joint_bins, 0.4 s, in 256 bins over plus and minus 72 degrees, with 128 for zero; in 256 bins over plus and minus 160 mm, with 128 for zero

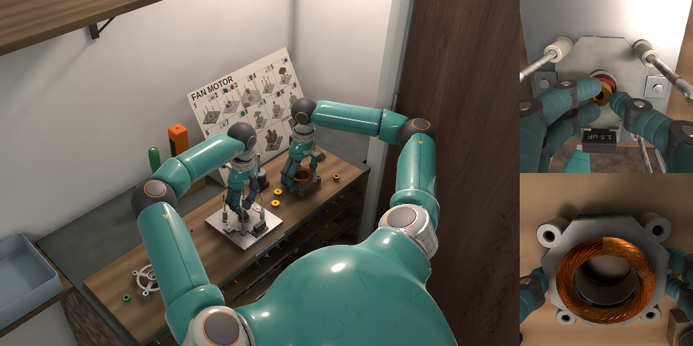R joints 100 78 -64 95 95 -92 -60, 544 -311 48, 0 -1 -100, -18 98 -1, 85, tips 0 -52 145, 12 51 147, -12 50 147. L joints 130 26 -84 74 -76 87 -4, 508 -89 73, 0 0 -100, 19 -98 0, 6, tips 0 11 145, 12 -12 147, -12 -12 147. Torso joints 367. Base. Camera -371 440 1046, 64 -42 -64, -56 -83 -1

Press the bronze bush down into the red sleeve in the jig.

128 128 128 128 128 128 128 142 128 128 128 128 128 128 128 128 128 129 128 128 128 129 129 128 17 128 128 128 128 130 127 128 129 128 128 128 128 128
